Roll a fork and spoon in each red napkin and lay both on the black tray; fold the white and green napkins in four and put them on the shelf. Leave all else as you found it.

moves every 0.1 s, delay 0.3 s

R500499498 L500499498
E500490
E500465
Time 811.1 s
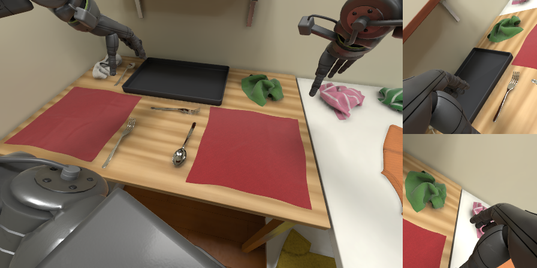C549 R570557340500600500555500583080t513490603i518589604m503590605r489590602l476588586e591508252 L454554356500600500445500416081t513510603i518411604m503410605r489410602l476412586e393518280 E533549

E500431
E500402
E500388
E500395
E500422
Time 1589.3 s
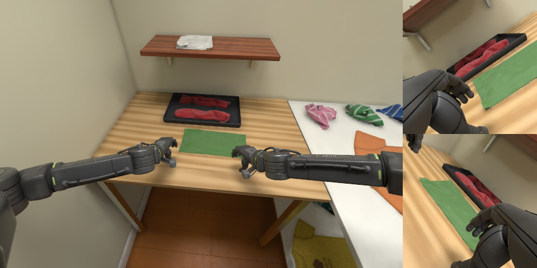C544 R534634346484598514466481592048t513509605i518570605m503570605r490571602l476573592e607561284 L473632358520594527490529405046t513490604i518431605m503431605r489431602l477429592e396581287 E506545

R480498487498480496500i500501500m500501500r500501500 L496494493
R480499486498481497500 L496494493501500500500
R480499486498481497500 L496494494501500499500
R479500485499480497500 L496494493
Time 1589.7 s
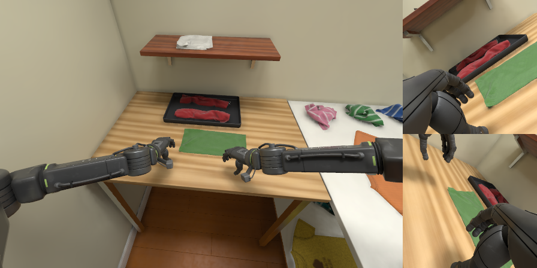C545 R526633342486599508443485581049t513508605i518570605m503570605r490571602l477573592e602554288 L471630356520594528490530405046t513490604i518431605m503431605r489431602l477429592e394580286 E506545

R478501484500479496500l500501500 L495495493501500500500
R478501482500478496500 L496494493502500500500
R477502481500478496500 L496494493
R477502482500478497500 L496494492
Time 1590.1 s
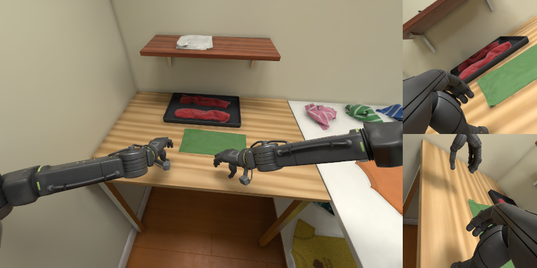C545 R519633337488599504425489565050t513508605i518571605m503571605r490571602l476573592e594547294 L469628354521594529490531405046t513490604i518431605m503431605r489431602l477429592e392579284 E506545

R478502482500479497500t500499500 L496495492501500500500
R479502483500480497500 L497496492
R480502483500481497500 L497496493
R482502484500483497500 L498496493501500500500
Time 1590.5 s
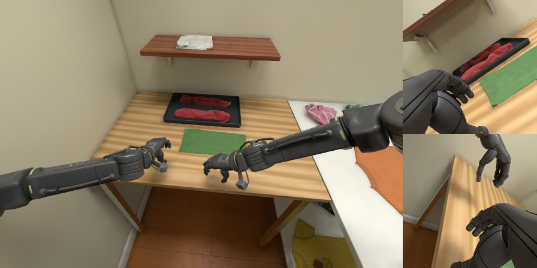C545 R511634331492600501410492543050t513508605i518571605m503571605r490571602l476574592e583540298 L468626351521593530490533406046t513490604i518431605m503431605r489431602l477429592e390578282 E506545

R484502485500485498500 L498496494
R487501488501487498500 L499496495
R490500490501490499500 L499496496
R494500494500494499500
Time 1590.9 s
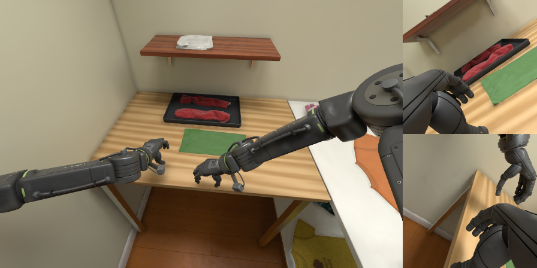C545 R505635325496600500403496523051t513507605i518571605m503571605r490571602l476574592e572535301 L467625349521593531490534406046t513490604i518431605m503431605r489431602l477429592e389577280 E506545

R498500496500497500500
hold
hold
hold
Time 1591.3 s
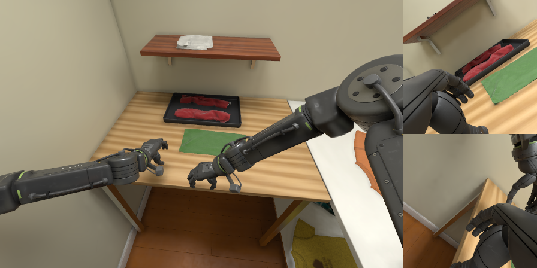C544 R502636323497600500401497514051t513507605i518571605m503571605r490571602l476574592e568534302 L466625349521593531490534406046t513490604i518431605m503431605r489431602l477429592e388577279 E506545

hold
hold
B502500500
B508499500
B518498500
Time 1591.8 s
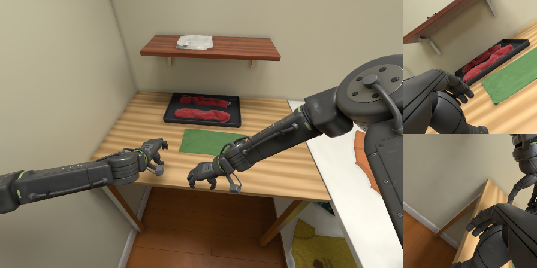C545 R502636323497600500401497513051t513507605i518571605m503571605r490571602l476574592e568534302 L466625349521593531490534406046t513490604i518431605m503431605r489431602l477429592e388577279 E506545

B527497500
B536496500
B543495500
B548494500
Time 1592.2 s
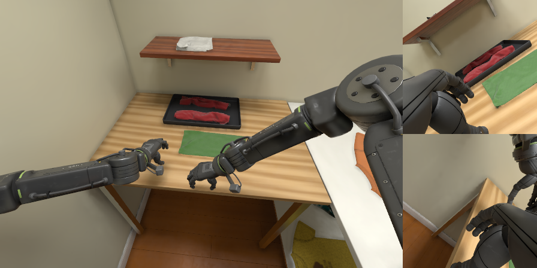C544 R502635324497600501401497513051t513507605i518571605m503571605r490571602l476574592e568535302 L467624350521592532490534407046t513490604i518431605m503431605r489431602l477429592e389577280 E506545

B552494499
B555494499
B557494500
B556494500
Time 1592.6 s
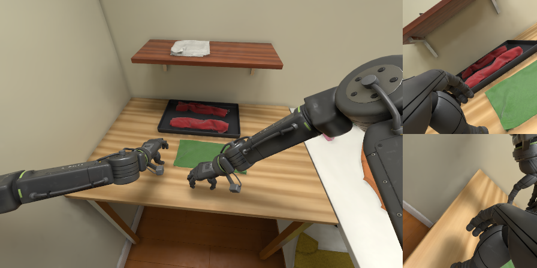C544 R502636323497600500401497514051t513507605i518571605m503571605r490571602l476574592e568534302 L466625349521593531490534406046t513490604i518431605m503431605r489431602l477429592e389577280 E506545

B553494500
B549494500
B544494500
B538495500
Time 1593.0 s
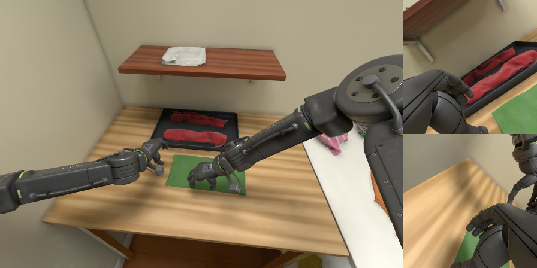C545 R502636323497600500401497514051t513507605i518571605m503571605r490571602l476574592e567534299 L466625349521593531490534406046t513490604i518431605m503431605r489431602l477429592e388577276 E506545

B530497500
B521498500
B511499499
hold
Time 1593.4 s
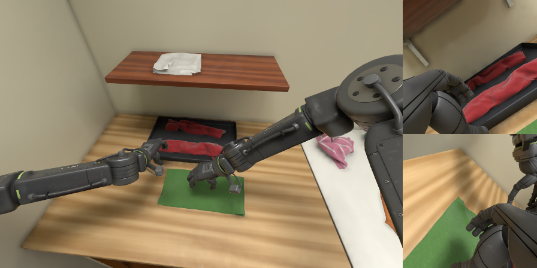C545 R502636323497600500401497513051t513507605i518571605m503571605r490571602l476574592e568534301 L466625348521593531490534406046t513490604i518431605m503431605r489431602l477429592e388577278 E506545

hold
hold
hold
hold
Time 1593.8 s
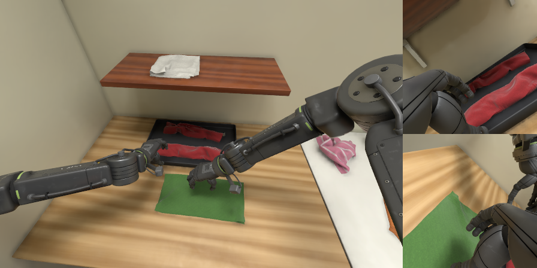C545 R502635323497600500401497513051t513507605i518571605m503571605r490571602l476574592e568534302 L466624348521593532490534406046t513490604i518431605m503431605r489431602l477429592e388577279 E506545

hold
hold
hold
R501504498
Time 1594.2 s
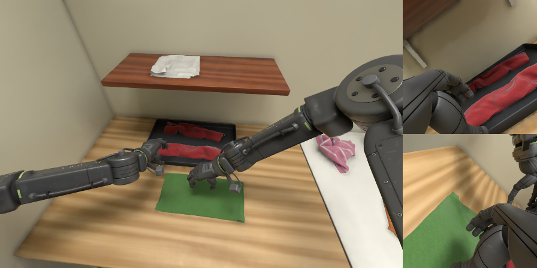C545 R502636323497600500401497514051t513507605i518571605m503571605r490571602l476574592e568534302 L466625349521593531490534406046t513490604i518431605m503431605r489431602l477429592e388577279 E506545

R500510499
R500516500
R500519501
R500521500
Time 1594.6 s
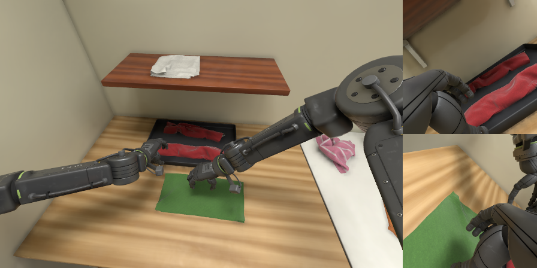C544 R502637323497600500401497513051t513507605i518571605m503571605r490571602l476574592e568536302 L466625349521593531490534406046t513490604i518431605m503431605r489431602l477429592e388577280 E506545

R500521500
R500518499501500499500
R500514499
R500508499
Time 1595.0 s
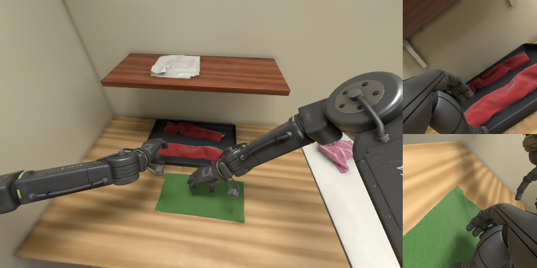C545 R502643323497600500401497514051t513507605i518571605m503571605r490571602l476574592e568541303 L466625349521593531490534406046t513490604i518431605m503431605r489431602l477429592e388577279 E506545

hold
hold
hold
hold
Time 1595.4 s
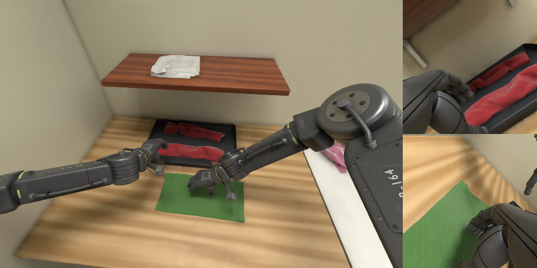C545 R501648324498600501401498513051t513507605i518571605m503571605r490571602l476574592e567546304 L466625349521593531490534406046t513490604i518431605m503431605r489431602l477429592e388577279 E506545

hold
R502500499
R502500498
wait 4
R501500499
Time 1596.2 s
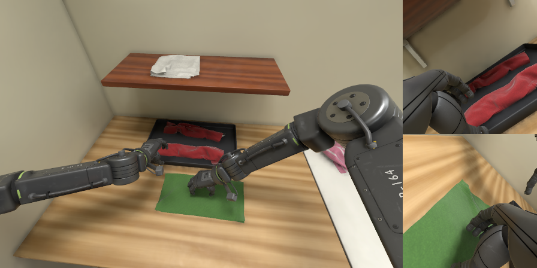C545 R502648324498600501401498513051t513507605i518571605m503571605r490571602l476574592e568546304 L466625349521593531490534406046t513490604i518431605m503431605r489431602l477429592e388577279 E506545

R501502499
R500503499
R500504500
R500504500
R501505499
R501505499
R501505499
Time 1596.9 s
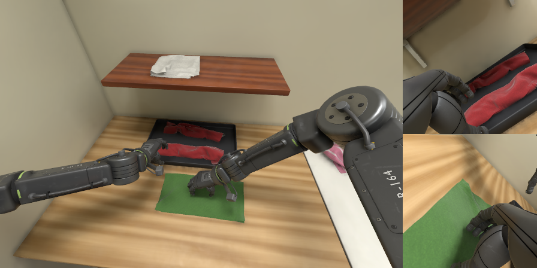C545 R501650324498600501401498514051t513507605i518571605m503571605r490571602l476574592e567548304 L466625349521593531490534406046t513490604i518431605m503431605r489431602l477429592e388577279 E506545

R500505499
R500505499
R501499499
hold
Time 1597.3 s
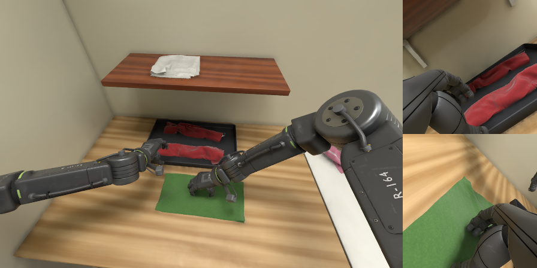C545 R502651324498600501401498514051t513507605i518571605m503571605r490571602l476574592e567549304 L466625349521593531490534406046t513490604i518431605m503431605r489431602l477429592e388577279 E506545

hold
hold
hold
hold
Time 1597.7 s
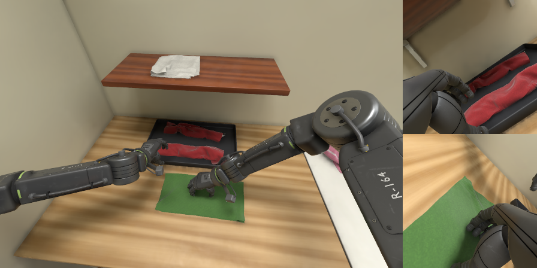C544 R502652324498600501401498513051t512507605i518571605m503571605r490571602l476574592e567549305 L466625349521593531490534406046t513490604i518431605m503431605r489431602l477429592e388577280 E506545

hold
R500501499
R501502499
R501503498
R501503498
hold
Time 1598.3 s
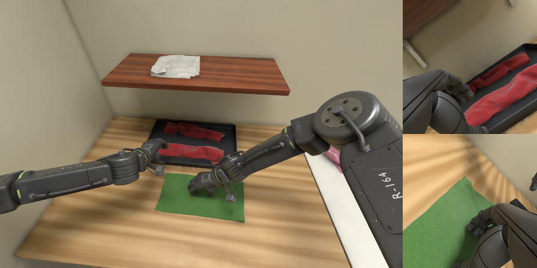C545 R501652324498600501401498514051t513507605i518571605m503571605r490571602l476574592e567549304 L466625349521593531490534406046t513490604i518431605m503431605r489431602l477429592e388577279 E506545

Rt501501500
hold
hold
Rt501502500l500499500
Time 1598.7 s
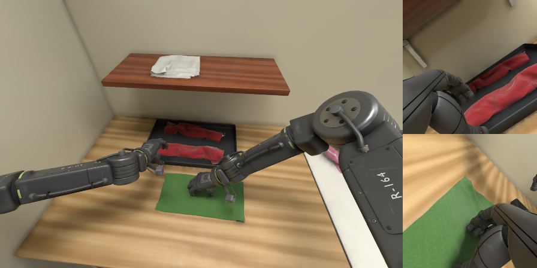C544 R501652324498600501401498513052t512507604i518571605m503571605r490571602l476574592e566549305 L466625349521593531490534406046t513490604i518431605m503431605r489431602l477429592e388577280 E506545

R502502499500501502500
Rt501504500i500498500m500499500r500497500l500496500
R503502499t502518498i500490499m500495499r500494500l500494500
R503502499t503532494i500483498m500491499r500494500
R504502499t504539489i499480496m500488498r500494500l500496500
R504502499500500502500t500494502i500503501m500499501r500498500l500499500
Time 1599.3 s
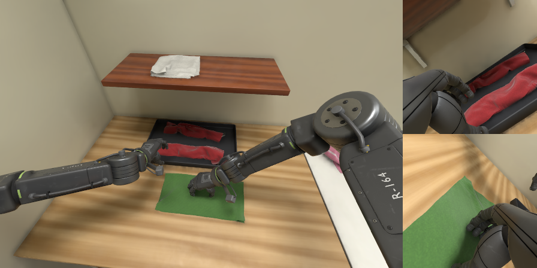C544 R502652324498600501401497514050t512507604i518570605m503571605r490570602l477571592e568550304 L466625349521593531490534406046t513490604i518431605m503431605r489431602l477429592e388577280 E506545

R505501499t499493503i500501501m500499501r500496500l500496500
R505501498t499491504i500502501m500500501r500496500l500495500
R505503498500500501500t499496501i500499500r500497500l500497500
R505503498t499491502i500502501m500497500r500497500l500498500
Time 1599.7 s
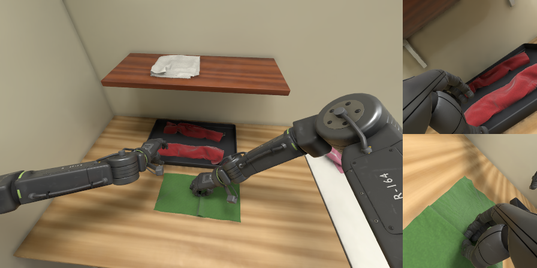C545 R502652324497600501401497514007t515538599i517553603m503561604r490564602l476566592e569551304 L466625349521593531490534406046t513490604i518431605m503431605r489431602l477429592e388577279 E506545

R506503499500500501500t500496501i500500501m500499500r500495500l501495500
R506503499500500501500t500506499i500495499m500498500
R506503499t502518493i500488496m500494498
R506503498500500501500t503527487i500482494m500491497r500498500
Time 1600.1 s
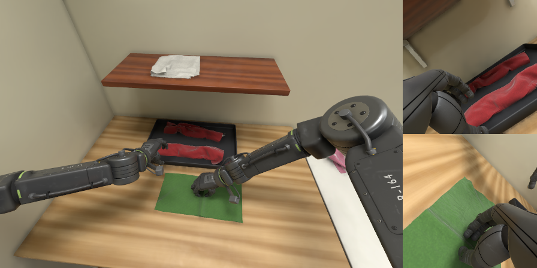C544 R504652324495600501401495514018t513529602i517557605m503561605r490560602l476562592e572552304 L466625349521593531490534406046t513490604i518431605m503431605r489431602l477429592e389577280 E506545

R506502498m500492498r500498500l500498500
R506502498500500501500i500488496m500494499r500497500l500497500
R505502498t503515492i499486496m500496500r500497500l500496500
R505503499t503515492i499485495m500497500r500497500
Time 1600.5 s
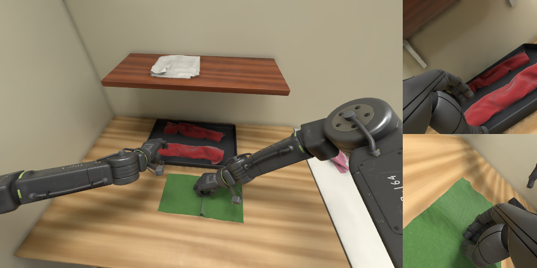C544 R505652324494600500401494514000t514540599i517550603m503556603r490556602l477557592e573552303 L466625349521593531490534406046t513490604i518431605m503431605r489431602l477429592e388577280 E506545

R505503499t503516491i499484495m501497500r500497500l500497500
R505503499500500501500t503517490i499483494m501496499r500497500l500497500
R505503498i498482494r500497500
R505503498t502517489i497482493m500496499r500497500l500498500
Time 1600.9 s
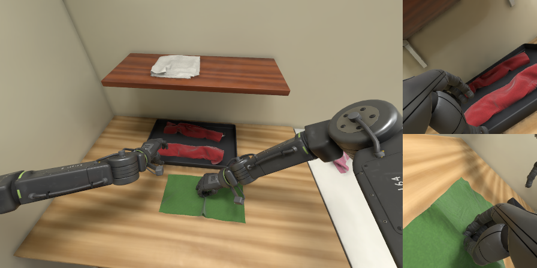C544 R506652324492600500401492514000t514544598i518551604m503550603r490552602l477553592e575553303 L466625349521593531490534406046t513490604i518431605m503431605r489431602l477429592e388577280 E506545

Rt503518489i497481493m500495499l500498500
R504503499r500498500
Rm500495498
Rt504519488i502480492l500499500
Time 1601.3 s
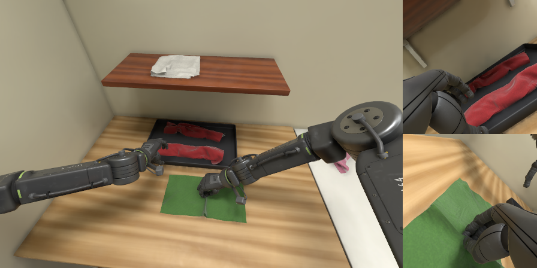C544 R507652323491600500401491514000t513544599i517551605m504549603r490548602l477550592e577553302 L466625349521593531490534406046t513490604i518431605m503431605r489431602l477429592e388577280 E506545

Rm501495498r500499500l500499500
hold
hold
hold
hold
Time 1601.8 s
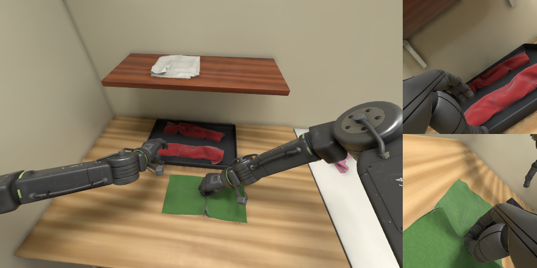C544 R508652323491600500401491514000t512544599i514551605m503549603r490547602l477548592e577553302 L466625349521593531490534406046t513490604i518431605m503431605r489431602l477429592e388577280 E506545

R502500499i502479492
R501498499501500499500
R500494499t504520487r500499500l500499500
R499490499i499479491m500494497
R499487499m500493497r500499500
R499487498r500499500l500499500
R498487499501500499500t503520487
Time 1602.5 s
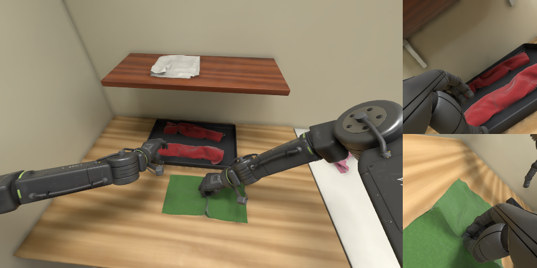C545 R508652323491600501401491514000t514544600i518550606m504549604r490546602l477548592e577552302 L466625349521593531490534406046t513490604i518431605m503431605r489431602l477429592e388577279 E506545

R498488499
R499489499
R499491499t503520487r500499500
Rl500499500
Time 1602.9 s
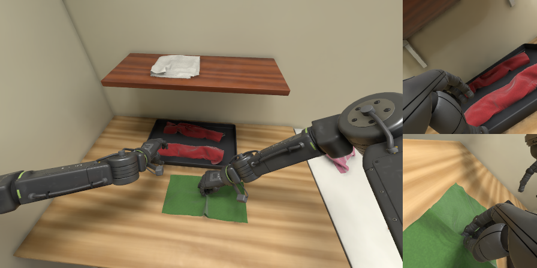C544 R507647323492600501401492514000t514545599i520550606m503548604r490545602l477547592e577548302 L466624349521593531490534406046t513490604i518431605m503431605r489431602l477429592e388577279 E506545

R500497499
Ri496479490
hold
hold
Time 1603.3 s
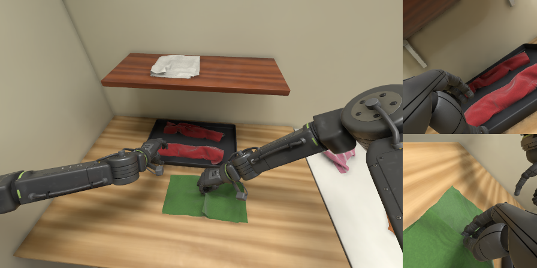C544 R506644323493600502401492514000t514545600i520550606m503548604r490544602l477546592e576545302 L466625349521593531490534406046t513490604i518431605m503431605r489431602l477429592e388577279 E506545

R501502499
R502504499500499499500
R502507499
R502508499
R502510498499500499500
R502510498
